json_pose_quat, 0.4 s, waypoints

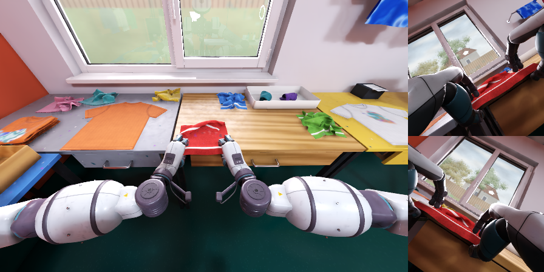R 679 -84 763, 76 13 -64, 63 11 77, 33, tips 22 30 154, 30 84 155, 6 84 155. L 679 91 764, 75 -12 -65, -64 11 -76, 36, tips 22 -29 153, 30 -85 154, 6 -84 154. Base. Head 0 42. Camera 266 0 1220, 74 0 -67, 0 -100 0
{"right": {"position": [0.679, -0.084, 0.763], "rotation": [0.273, 0.583, 0.693, 0.326], "gripper": 0.033, "thumb": [0.022, 0.030, 0.154], "index": [0.030, 0.084, 0.155], "middle": [0.006, 0.084, 0.155]}, "left": {"position": [0.679, 0.091, 0.764], "rotation": [0.276, -0.587, 0.692, -0.317], "gripper": 0.036, "thumb": [0.022, -0.029, 0.153], "index": [0.030, -0.085, 0.154], "middle": [0.006, -0.084, 0.154]}, "base": [0.000, 0.000, 0.000], "head": [0.001, 0.732]}

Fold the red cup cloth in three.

{"right": {"position": [0.675, -0.084, 0.767], "gripper": 0.016, "thumb": [0.022, 0.040, 0.154], "index": [0.030, 0.076, 0.155], "middle": [0.006, 0.074, 0.155]}, "left": {"position": [0.675, 0.093, 0.768], "gripper": 0.023, "thumb": [0.022, -0.035, 0.153], "index": [0.030, -0.079, 0.154], "middle": [0.006, -0.076, 0.154]}, "head": [-0.005, 0.735]}
